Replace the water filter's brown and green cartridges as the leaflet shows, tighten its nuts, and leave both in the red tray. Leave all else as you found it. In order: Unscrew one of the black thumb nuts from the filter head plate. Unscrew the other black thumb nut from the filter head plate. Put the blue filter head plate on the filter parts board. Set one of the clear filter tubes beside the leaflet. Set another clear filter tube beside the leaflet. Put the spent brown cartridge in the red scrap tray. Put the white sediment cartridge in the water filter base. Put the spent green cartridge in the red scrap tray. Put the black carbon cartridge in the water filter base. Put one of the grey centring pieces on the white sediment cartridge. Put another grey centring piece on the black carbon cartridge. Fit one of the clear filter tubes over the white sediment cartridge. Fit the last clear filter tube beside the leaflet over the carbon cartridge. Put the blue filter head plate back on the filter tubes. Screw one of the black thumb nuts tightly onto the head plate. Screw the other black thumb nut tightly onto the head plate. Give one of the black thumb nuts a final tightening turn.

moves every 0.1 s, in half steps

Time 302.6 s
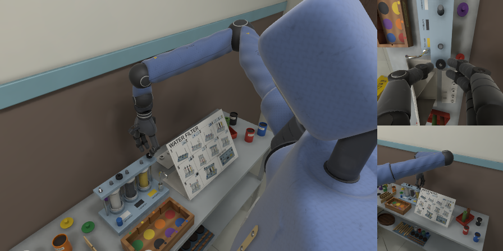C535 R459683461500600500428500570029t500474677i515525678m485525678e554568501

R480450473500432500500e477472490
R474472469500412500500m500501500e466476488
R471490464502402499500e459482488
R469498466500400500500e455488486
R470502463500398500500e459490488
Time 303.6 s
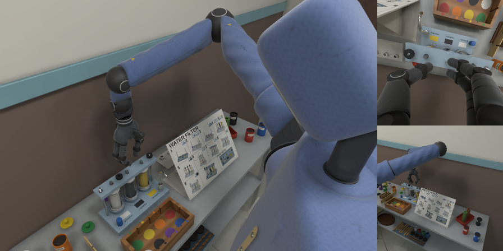C535 R443678443501600500455501411032t500472677i515527678m485527678e532557493

R470504463498398501500e460488483
R471504464498398501500e461490482
R471504464501398502500e460490480
R472504463501400502500e459490478
R475502466500410500500e464490482
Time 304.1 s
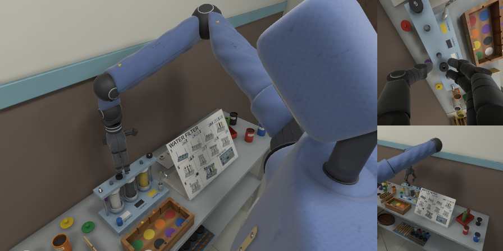C535 R434680434500600500547500412032t500472677i515527678m485527678e520553487

R478502471498424501500e471492484
R484502479498446501500
R492500486500466500500
R498498491500482500500
hold
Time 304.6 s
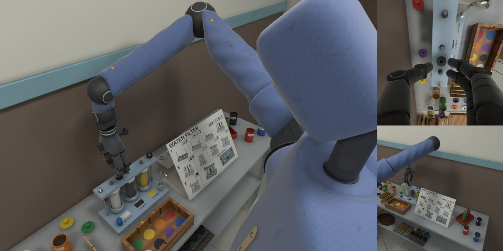C535 R431681430500600500577500436032t500472677i515527678m485527678e514550483

hold
hold
hold
R503520498t500501500i500499500m500499500
R503542498t500504499i500497499m500497499
R502544499501500502500t500502500i500498500m500499500
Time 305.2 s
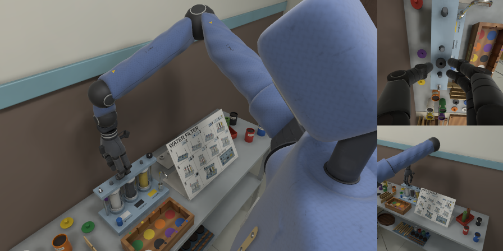C535 R431686430501600500576499435030t500473676i515526678m485526678e513554484

R500534497t500503499i500497499m500498499
R502520496t500504500i500496500m500496500
R502506496i500496500e497504500
Rt500503501i500497501m500497501
R502502496t500498500i500496500m500497500
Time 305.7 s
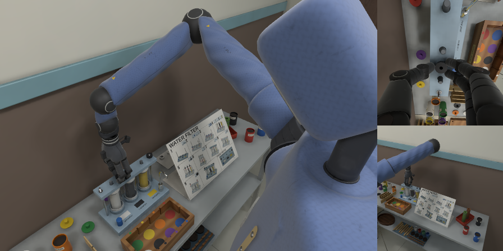C535 R431691430500600500576500436023t500476677i515522678m485521678e511556484

Ri500496501m500496501
R502502499t500503499i500499500m500499500
R502498499t500507499i500499500m500499500
R502480499500498500500
R502454496500492500500
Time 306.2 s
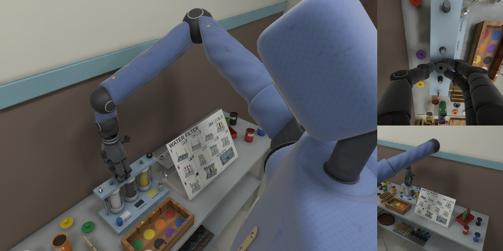C535 R431690430500600500577500436019t500478677i515520678m485520678e512555484

R498430491501476502500t500504499i500497499m500497499
R495422486501456502500e509452486
R491438482502432499500m500496499e497452480
R487460480500414497500e487466480
R484482479500404500500e483476480
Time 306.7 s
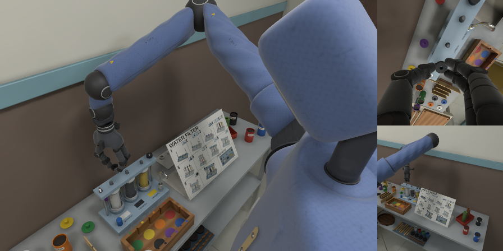C535 R430674427500600500598500481018t500479677i515519678m485520678e513544480

R487496480500400500500e480480480
R490508480500402500500e476490481
R488512477500402500500e476490481
R489512476500400500500e474490479
R489512476500400500500e474490479
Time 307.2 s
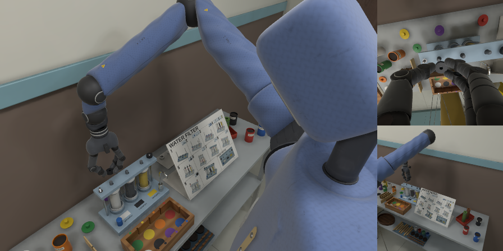C535 R426676422500600500573500568018t500479677i515519678m485520678e506538474

R489514478500400500500e474490479
R488514477498400501500e474490479
R489514478498400501500e475490476
R489514478501402502500e474496479
R490512480501412502500e482528503
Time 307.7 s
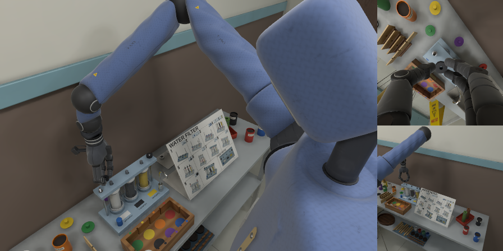C535 R423680417500600500496500600018t500479677i515519678m485520678e499535466

R491508482498426501500e491556524
R494508489498448501500e494546519
R497504492500468500500e494518505
R500498493500484500500
hold
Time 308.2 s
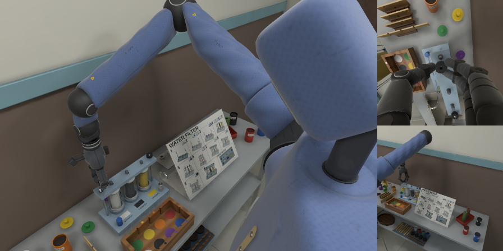C535 R420683415500600499446501584018t500479677i515519678m485520678e497541469

hold
hold
hold
hold
hold
hold
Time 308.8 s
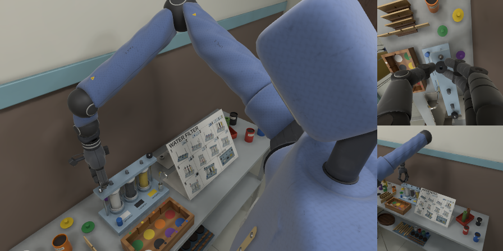C535 R420683415500600499446501584018t500479677i515519678m485520678e497541469

R498500494
R495502494
R494502492
R494502492
R494502492
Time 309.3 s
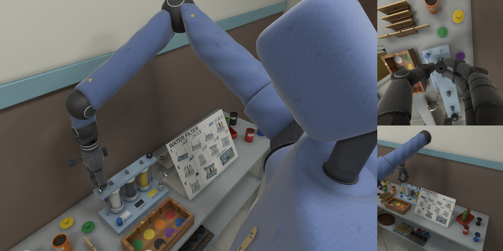C535 R419684414500600499446501584018t500479677i515519678m485520678e495542468

R494502492
R494502492
R494502492
R496504495
R500506497
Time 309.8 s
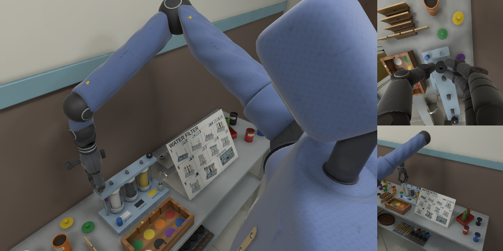C535 R417686413500600499446501584018t500479677i515519678m485520678e493543467

R502506496
R502506496
R500506497
R500508497
R502508496
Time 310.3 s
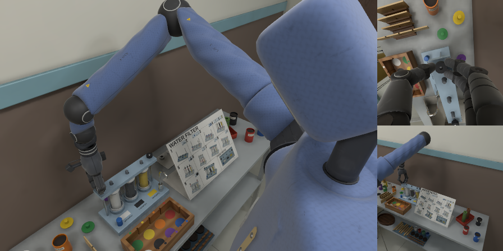C535 R417688412500600499446501584018t500478677i515519678m485520678e492545467

R503508498
R502506499
R500496497
hold
hold
hold
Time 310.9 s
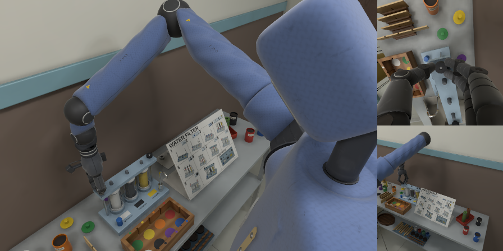C535 R417689412500600499446501584019t500478677i515519678m485519678e492546467

hold
hold
R502498499503540500500i500499500m500497499
R502498499503580500500t500508497i500497499m500494498
R502498499502594499500t500513496i500493498m500491497
R500498500500596500500t500515494i500492497m500490496e502528513
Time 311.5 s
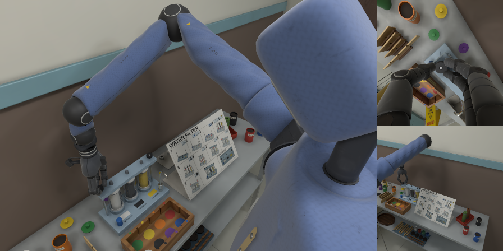C535 R417689412500600500490500600017t500479677i515518677m485519678e492550470

R500498500500596500500i500492497m500490496
R500498500500596500500
R500498500500596500500e501530512
R500498500502598499500i500493498
R500498500502598499500
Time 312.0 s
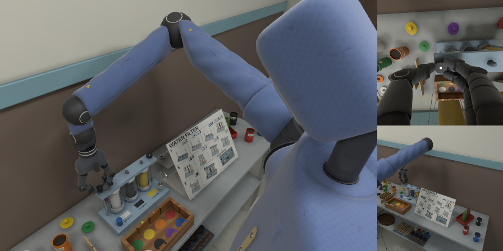C535 R417689413501600500579500561016t500479676i515518677m485518677e493557473

R500498500500596500500e504530512
R501498502500596500500
R501498502500596500500
R501498502500596500500e504524509
R501498502502596499500
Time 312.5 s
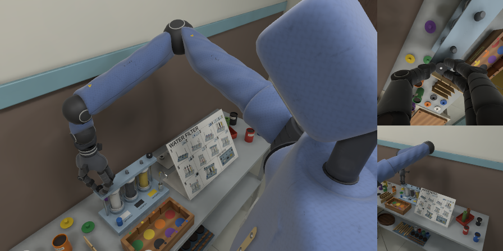C535 R417689413500600499599500484016t500479676i515518677m485519677e495564476

R503498500502596499500
R503498500500596500500e504528509
R503498500500596500500
R504498502500596500500e507522510
R503498500500596500500
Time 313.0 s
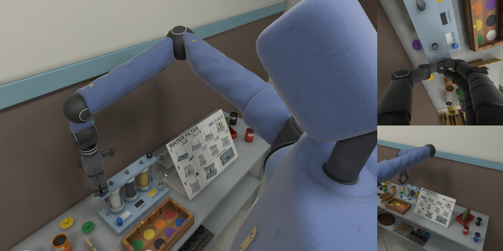C535 R417689414500600499539499408016t500480676i515519678m485520678e496570479

R504498499502596499500i500491497m500488496
R504498499502596499500e501522504
R503498498500596500500
R503498498500596500500e505520506
R503498498502596499500
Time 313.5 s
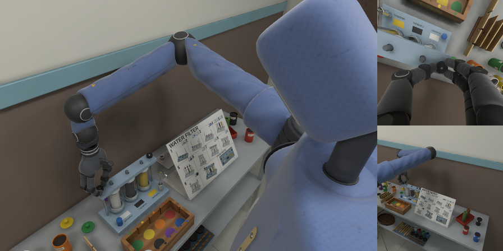C535 R418689414500600499451499413016t500481676i515519678m485520678e498575480

R503498498502596499500
R502498496502596499500e501518504
R502498499500594500500
R500498497500592500500e502514503
R500498497502590499500e492486493
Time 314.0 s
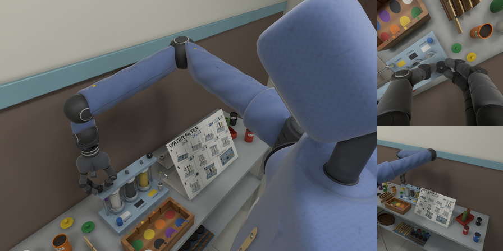C535 R418690413499600499401499483016t500480676i515519678m485519677e498579481

R500498497502592499500e491484492
R500498497502594499500t500512496i500490497m500489496
R502498499500574500500t500506498i500496499m500495499e500508500
R500498500500542500500t500501500i500501500m500501500e498492497
R503498500500516500500t500499499i500502500m500502500
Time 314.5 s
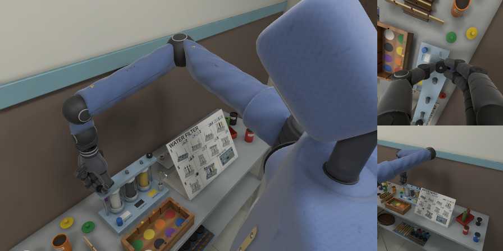C535 R418689413500600500410500544019t500478677i515519678m485520678e497577480

R503498500500504500500t500498499i500504500m500504500
Rt500497499i500505500m500504500
hold
Ri500503500
R502498496500476500500i500501500e496494495
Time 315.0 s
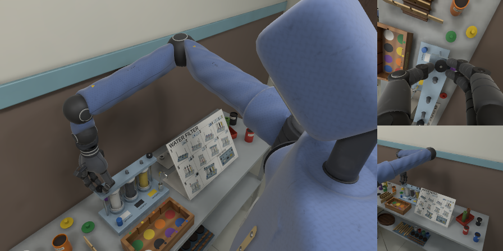C535 R418690413500600500410500543027t500475676i515525678m485524678e497577480

R502498496501438502500t500499500i500501500m500501500
R502498499501414502500t500499501e500484497
R500498500500406500500t500498501m500501500
R500498500500406500500
R500498500500406500500e500484497
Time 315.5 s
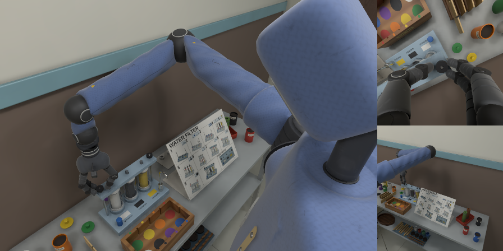C535 R418690414500600500407500463029t500473677i515525678m485525678e497572479

R502496499500404500500
R500496497500404500500
R500498497500404500500e498482494
R499496498501404502500
R499496498501404502500
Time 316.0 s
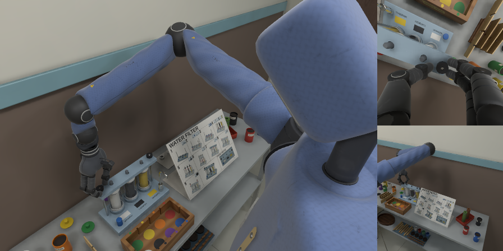C535 R418690414500600500472500404030t500473677i515526678m485525678e496566478

R498498497500402500500e494484492
R499496498500402500500
R500496497500404500500e496478491
R501498494500404500500
R499496496501404502500e493478488
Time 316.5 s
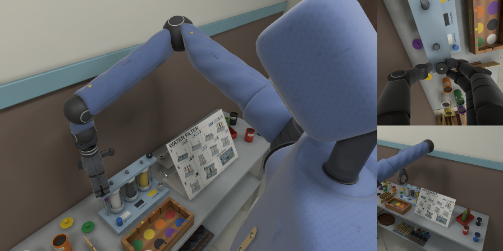C535 R417690414500600499560499420030t500473677i515526678m485525678e495560475

R499498496501404502500
R499496496500404500500
R499496496500404500500e493478488
R501496494500404500500
R501498494500402500500e492476486
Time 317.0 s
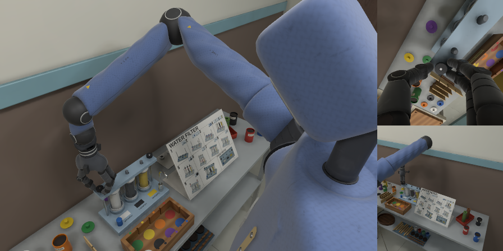C535 R417690413501600500600499499030t500473677i515526678m485525678e493553471

R502498496500402500500
R502496496500404500500
R504496495500404500500e494478485
R501496494498404501500
R504498495500404500500e495474484
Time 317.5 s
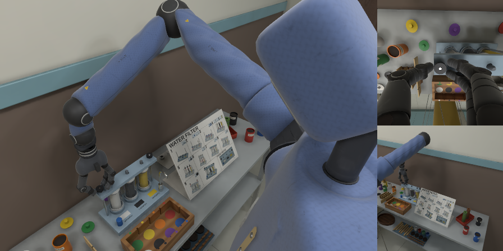C535 R417690413501600500568499573030t500473677i515526678m485525678e491546467

R504496495501402502500t500504500i500496500m500496500
R504496495500402500500t500505500e494474482
R503498498500404500500t500505500i500496500m500496500
R503498498500404500500t500500499i500496500m500496500e494476482
R504498499500404500500t500500499i500496500m500496500
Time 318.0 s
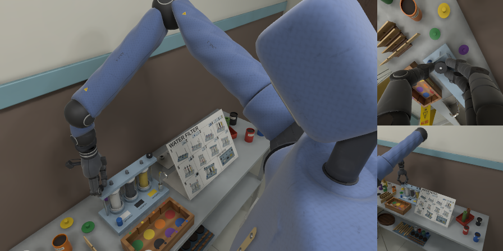C535 R417690413500600501474499597022t500476677i515521678m485520678e489538461

R503496500500428500500t500502499i500499500m500501500e499498498
R502498499500502500500t500508498i500497499m500497499e508534527
R500498497500568500500t500513496i500493497m500494497
R499498498500594500500t500514495i500491496m500491497
R499498498500600500500i500491497m500493498
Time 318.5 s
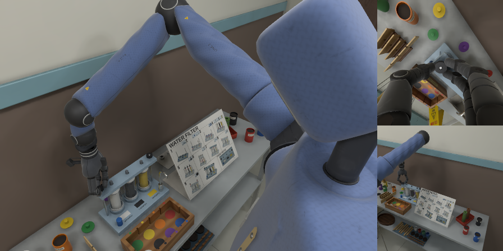C535 R417690413500600500504500600017t500478676i515519677m485517677e491543465

R497496500500600500500
R497496500502600499500t500514495m500495498e502530516
R498496501502598499500
R498498501503598500500e505528516
R500496503501600502500
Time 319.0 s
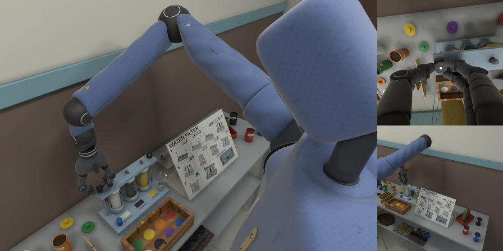C535 R417690412501600500576500564017t500478676i515519677m485517677e492551470

R500496503500600500500e506530515
R501498504500600500500
R501496504502600499500
R501496504502598499500e504526512
R501498504502598499500
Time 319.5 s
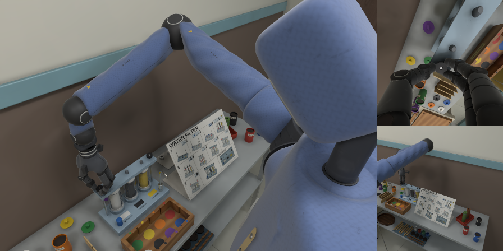C535 R416690413500600499595499469017t500479676i515519678m485518677e494559474

R504496505502596499500
R505496504502592499500t500511496m500492498e504518509
R505498504502590499500e502502503
R507496502502592499500
R507496502502596499500e504522509
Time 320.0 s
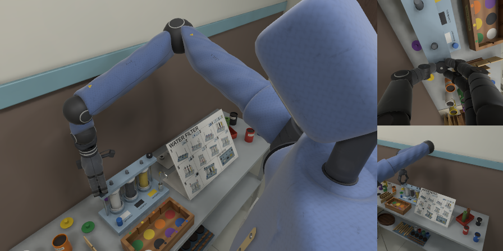C535 R417690414500600499537499407017t500480676i515520678m485518677e495563476

R507498502500598500500
R507498500501598502500i500489496m500491496e503524508
R507496500502596499500
R506498498502594499500e502518506
R506498498502594499500
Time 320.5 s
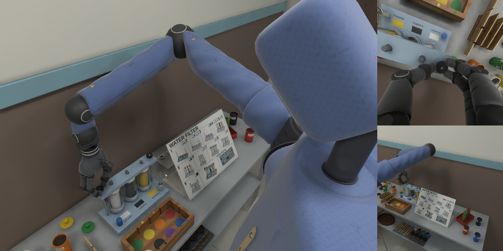C535 R417690414499600500450499413017t500481676i515521678m485519677e497568478

R506496498502594499500
R505496496500596500500e502522506
R505498496500596500500
R502496496500594500500
R502496496502594499500e496520501
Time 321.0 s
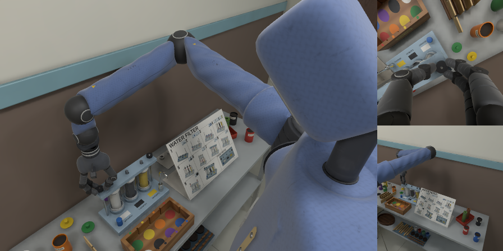C535 R418690413499600500401499484017t500480676i515521678m485518677e497574480

R502496496502596499500
R500496497500596500500e498520501
R500496497500584500500t500507498i500492498m500494499e502510503
R500496497500554500500t500502500i500499500m500499500e499498498
R502496499500526500500t500499500i500502500m500502500
